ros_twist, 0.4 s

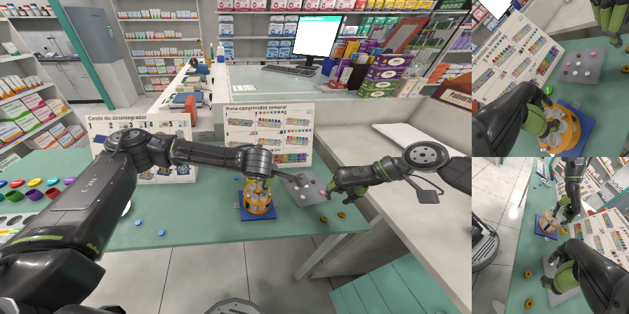R 452 -248 121, 0 0 -100, 17 98 0, 18, tips 15 24 124, 15 70 125, 6 43 74, -10 41 66, -22 39 60. L 468 -26 108, -1 0 -100, -97 26 1, 18, tips 15 -24 124, 15 -70 125, 6 -42 73, -10 -40 64, -22 -40 57. Base. Camera 107 14 549, 74 14 -65, 19 -98 0

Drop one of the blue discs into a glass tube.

right_twist: {linear: {x: 0.000, y: 0.000, z: 0.000}, angular: {x: 0.00, y: 0.00, z: 0.00}}
right_gripper: {position: 0.018}
right_thumb: {thumb_x: 0.000, thumb_y: 0.000, thumb_z: 0.000}
right_index: {index_x: 0.000, index_y: 0.000, index_z: 0.000}
right_middle: {middle_x: 0.000, middle_y: 0.000, middle_z: 0.000}
right_ring: {ring_x: 0.000, ring_y: 0.000, ring_z: 0.000}
right_little: {little_x: 0.000, little_y: 0.000, little_z: 0.000}
left_twist: {linear: {x: 0.001, y: 0.000, z: 0.066}, angular: {x: 0.00, y: 0.00, z: 0.00}}
left_gripper: {position: 0.018}
left_thumb: {thumb_x: 0.000, thumb_y: 0.000, thumb_z: 0.000}
left_index: {index_x: 0.000, index_y: 0.000, index_z: 0.000}
left_middle: {middle_x: 0.000, middle_y: 0.000, middle_z: 0.000}
left_ring: {ring_x: 0.000, ring_y: 0.000, ring_z: 0.002}
left_little: {little_x: 0.002, little_y: 0.003, little_z: 0.005}
cmd_vel: {linear: {x: 0.000, y: 0.000}, angular: {z: 0.000}}
